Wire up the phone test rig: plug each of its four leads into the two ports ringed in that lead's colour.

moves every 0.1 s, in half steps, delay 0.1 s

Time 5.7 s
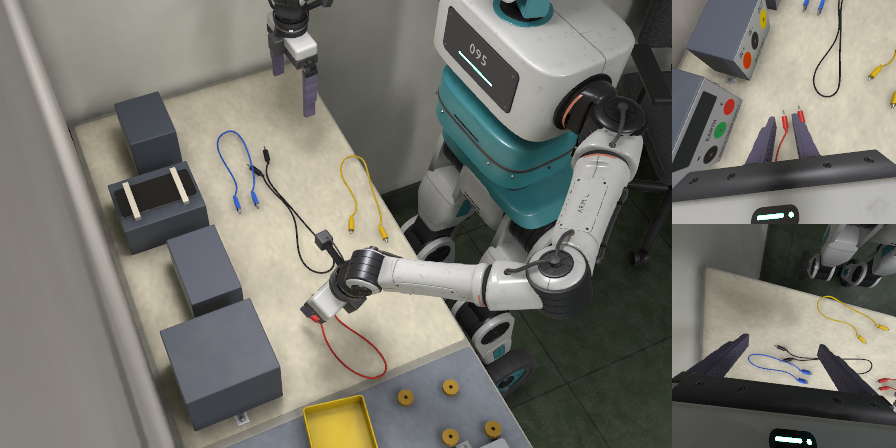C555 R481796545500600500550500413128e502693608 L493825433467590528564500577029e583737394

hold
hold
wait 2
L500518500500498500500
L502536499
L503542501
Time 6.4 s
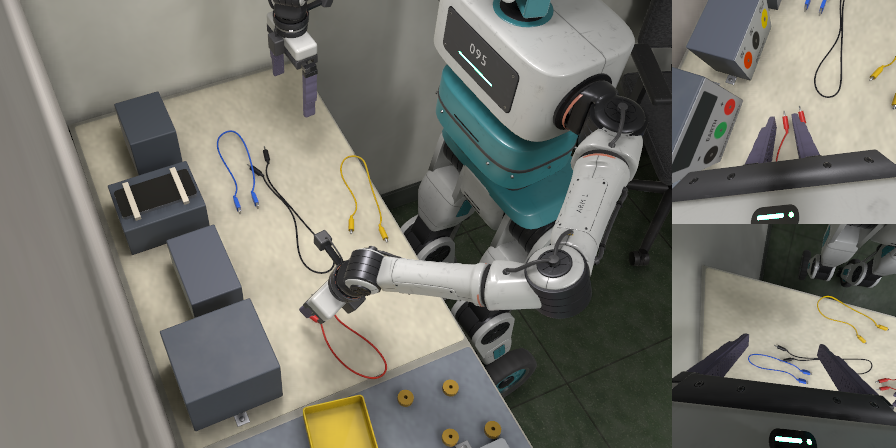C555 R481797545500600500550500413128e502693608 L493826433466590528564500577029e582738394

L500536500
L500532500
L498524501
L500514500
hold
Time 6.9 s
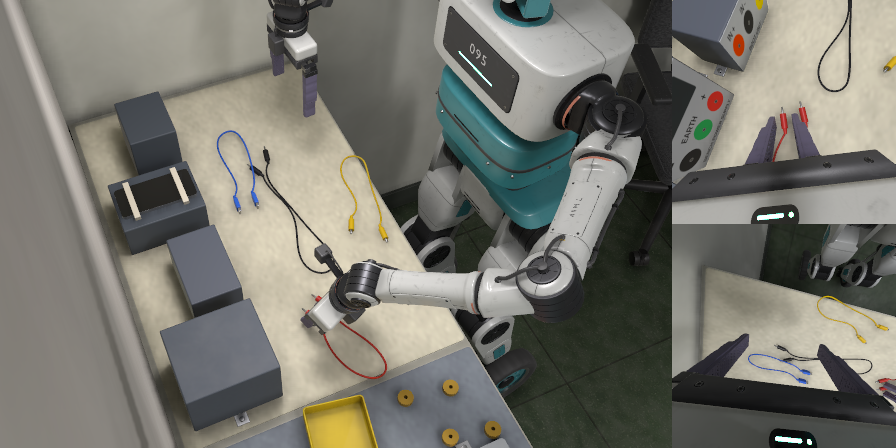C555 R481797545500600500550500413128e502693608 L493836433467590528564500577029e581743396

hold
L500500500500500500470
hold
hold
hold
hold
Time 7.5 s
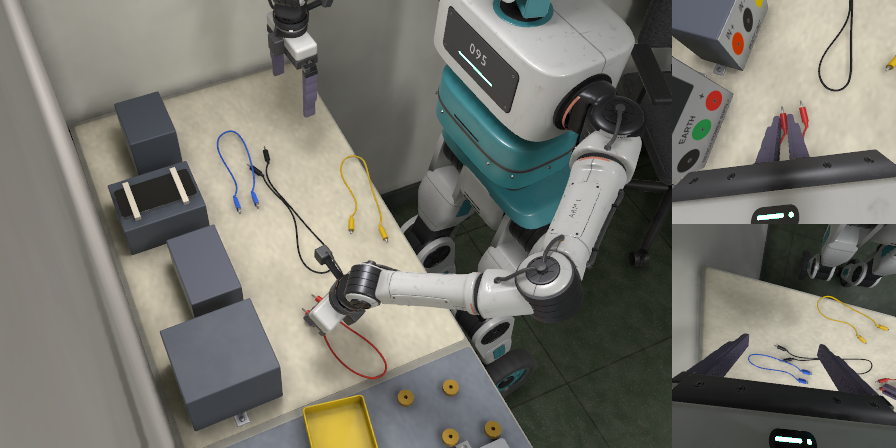C555 R481797545500600500550500413128e502693608 L493836433466590528564500577011e581743396

hold
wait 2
L499472498499488498500e502474496
L496448498498474497500e500452496
L486448492498458497500e489446502
L480464489497446495500e478456510
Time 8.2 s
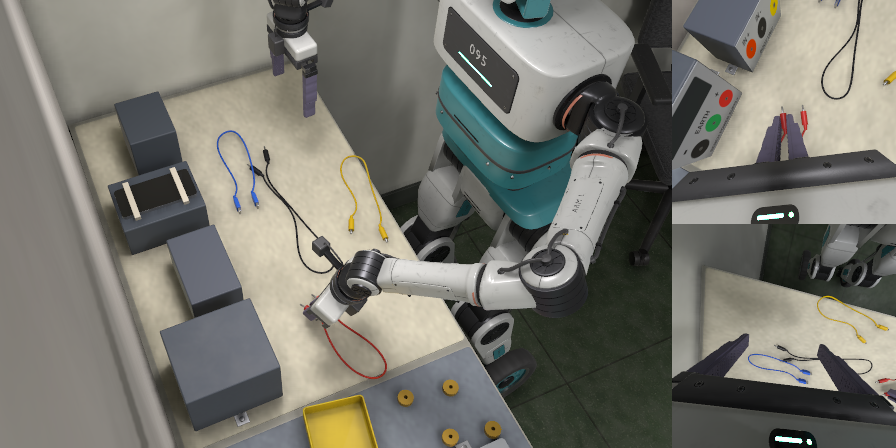C555 R481797545500600500550500413128e502693608 L492829433464591522552500585010e581738395

L476476486497438495500e474464515
L475488485498436497500e467478519
L474492483498436501500e468484521
L472490484499436505500
L473494486498438508500
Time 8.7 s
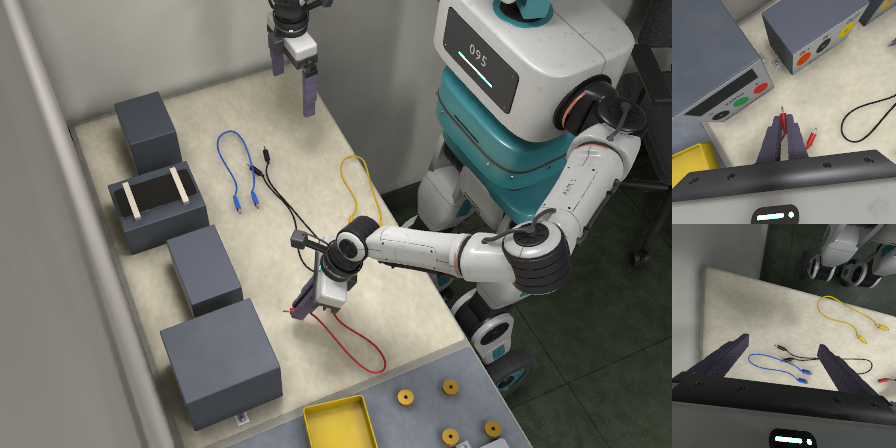C555 R481797545500600500550500413128e502693608 L486824429460592498497501600010e574729399

L470494485499442510500
L469510483500456507500
L467522482500474504500
L471518487502488503500
L479506491
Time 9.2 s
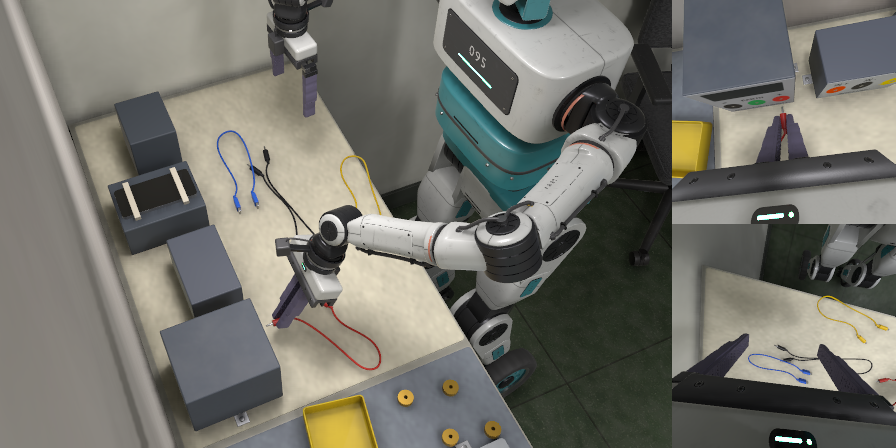C555 R481797545500600500550500413128e502694608 L477826424459589481459500591010e565732406

L490500494
L497500499
hold
L500500500
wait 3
L497500499
L494500497
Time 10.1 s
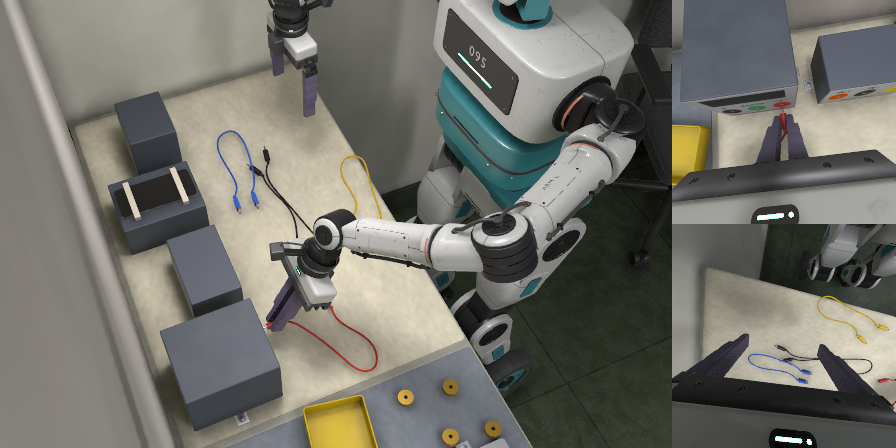C555 R481797545500600500550500413128e502694608 L475827423458589481458500591010e564734406

L491500496
L488500495
L484500493
L480498489
L477496488
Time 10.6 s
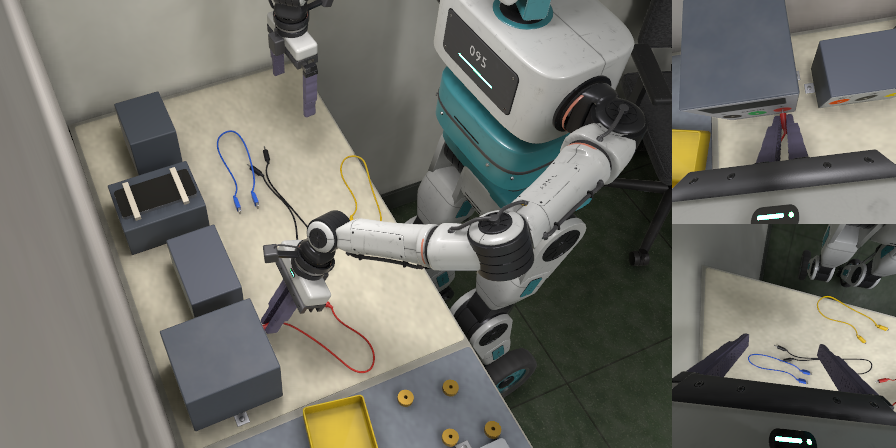C555 R481796545500600500550500413128e502694608 L472827422459589481458499591010e563735408

L475494485
hold
hold
hold
L493498495498500504500
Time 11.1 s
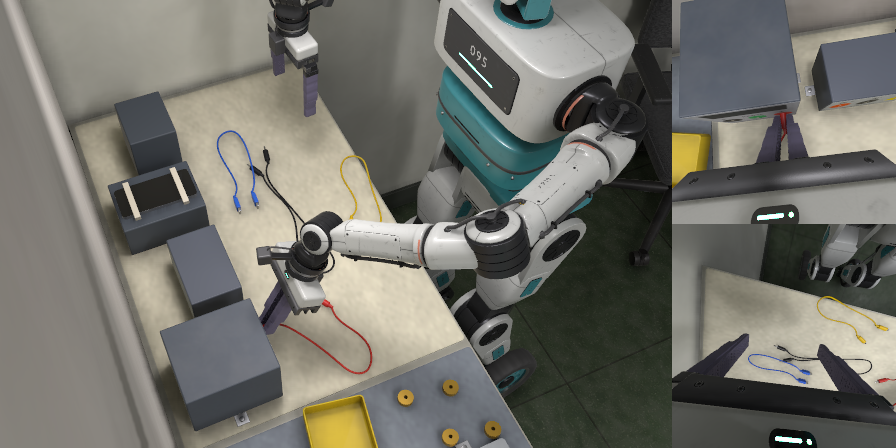C555 R481796546500600500550500413128e502694608 L471827422460590482458500591010e561735409

L503500501498500501500
L504500502
hold
hold
L500498500
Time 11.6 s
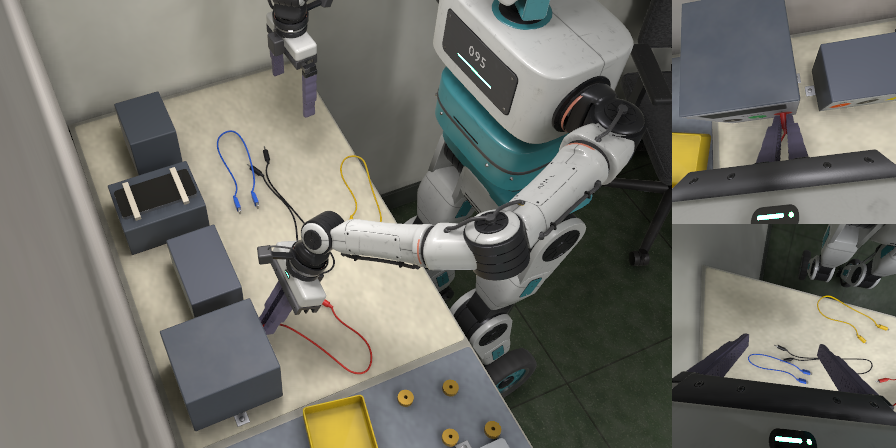C555 R481797545500600500550500413128e502694608 L471827422460590481458500591010e562735408

hold
hold
hold
L500500500
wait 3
L500500500500500500515
hold
hold
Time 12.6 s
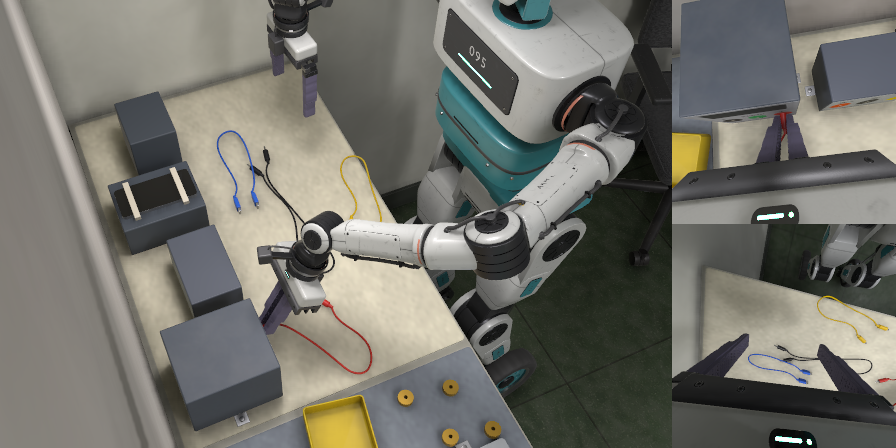C555 R481797545500600500550500413128e502694608 L471827422460590482458500591010e562735408

hold
L505496501500502500500
L519478510501506497500
L536464518501516497504
L547470528500536496500
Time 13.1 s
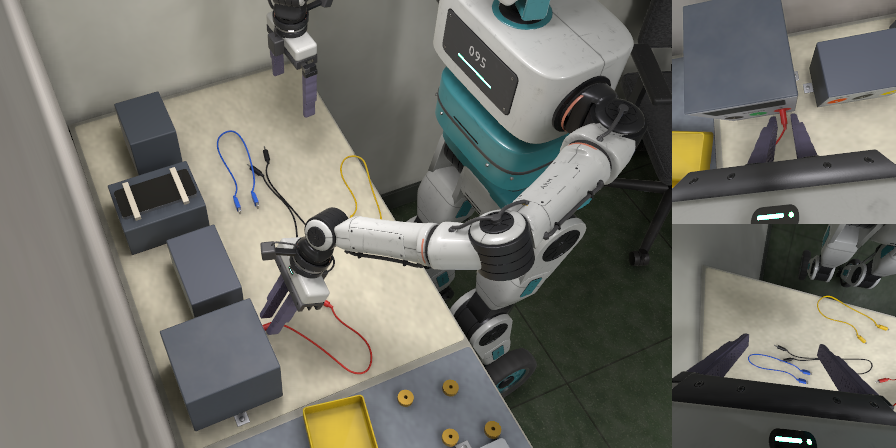C555 R481797545500600500550500413128e502694608 L474823423460590483462500592029e563734407

L553484536500552493500
L550498538503560494500
L544510537502562496500
L542514536502560499500
L543514535503560501500e533508481
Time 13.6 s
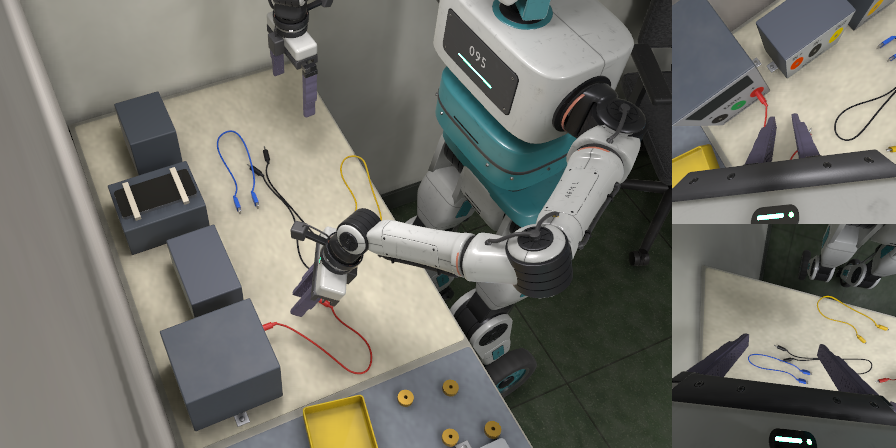C555 R481797545500600500550500413128e502694609 L488822434460592507517500599029e577731397

L543514535502560503500
L540512532503556505500
L531510526503544505500
L519506517502530503500
L509504508
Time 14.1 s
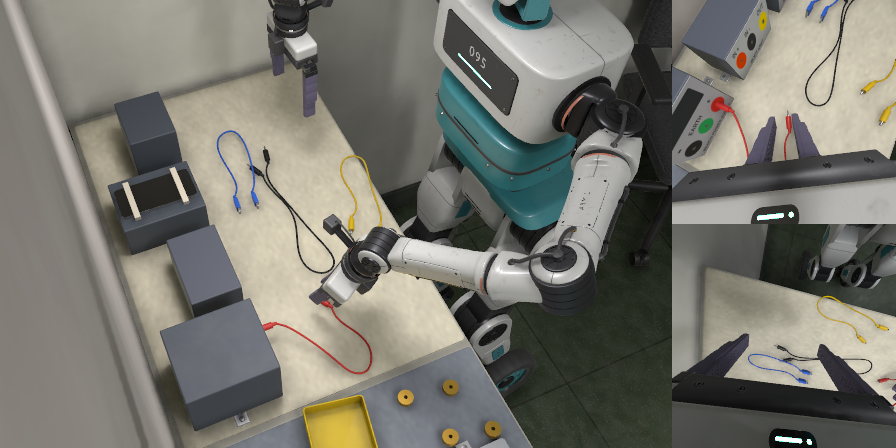C555 R481796545500600500550500413128e502694609 L497825441464590525556500583029e583734394

hold
hold
hold
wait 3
L501516502
L501534502500498500500
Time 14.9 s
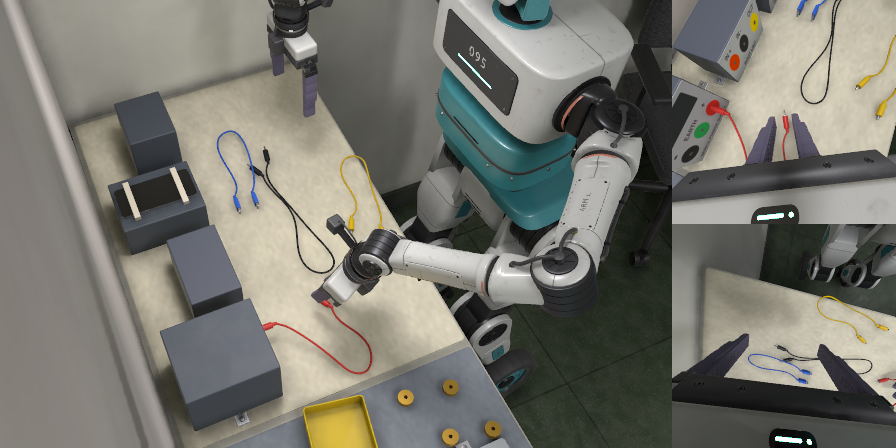C555 R481797545500600500550500413128e502694609 L498825441464590526559500581029e584735394

L501542502500496500500
L500538500
L500532500
L500524500
hold
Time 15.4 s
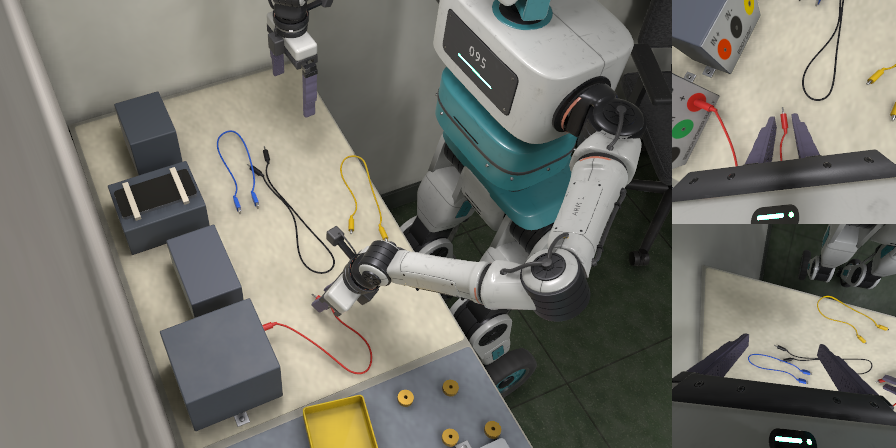C555 R481797545500600500550500413128e502694609 L498836442464590526558500582029e582741395

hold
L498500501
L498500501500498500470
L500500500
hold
